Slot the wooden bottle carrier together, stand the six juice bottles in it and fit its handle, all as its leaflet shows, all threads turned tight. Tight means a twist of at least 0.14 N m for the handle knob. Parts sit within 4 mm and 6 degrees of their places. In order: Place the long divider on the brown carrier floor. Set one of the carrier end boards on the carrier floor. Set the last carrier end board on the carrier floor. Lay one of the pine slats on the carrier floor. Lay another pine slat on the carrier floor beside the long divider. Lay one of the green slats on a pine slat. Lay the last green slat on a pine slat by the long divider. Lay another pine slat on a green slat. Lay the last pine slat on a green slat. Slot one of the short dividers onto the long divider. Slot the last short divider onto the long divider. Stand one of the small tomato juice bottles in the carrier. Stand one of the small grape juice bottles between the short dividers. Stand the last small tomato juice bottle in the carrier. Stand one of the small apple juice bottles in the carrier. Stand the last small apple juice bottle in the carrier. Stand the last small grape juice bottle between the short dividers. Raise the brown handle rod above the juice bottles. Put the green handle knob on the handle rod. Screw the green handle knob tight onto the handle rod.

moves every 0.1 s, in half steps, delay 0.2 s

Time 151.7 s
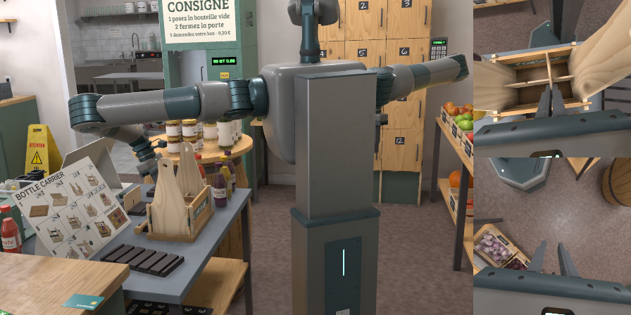C516 R645644758500600500455500589030e701550700 L434653649538592490477499403004e394556579

L499530498
L500536500502500499500
L502536499
L501532497
L501520497
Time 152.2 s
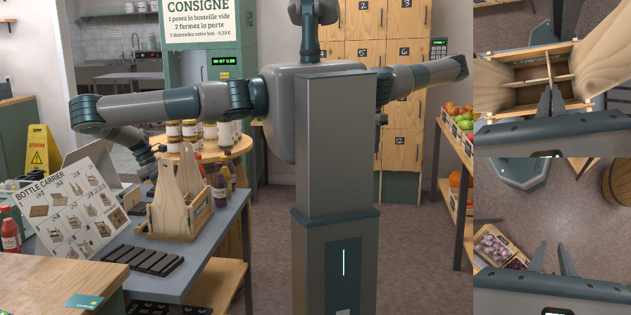C516 R645644758500600500455500589030e701550700 L434658649538592491477500403004e393557581

hold
hold
hold
hold
L501500497500500500520
hold
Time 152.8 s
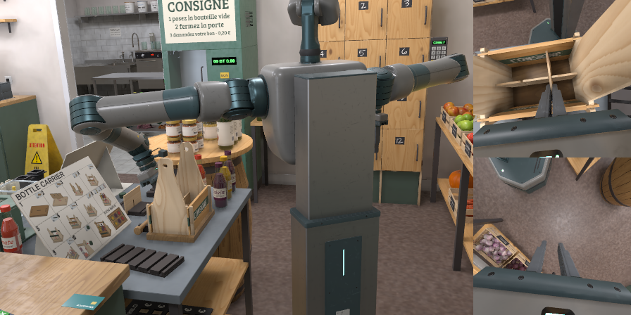C516 R645644758500600500455500589030e701550700 L434661649538592491477500403004e393558582

hold
hold
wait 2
L500482500
L500462500500500500516
L500436500
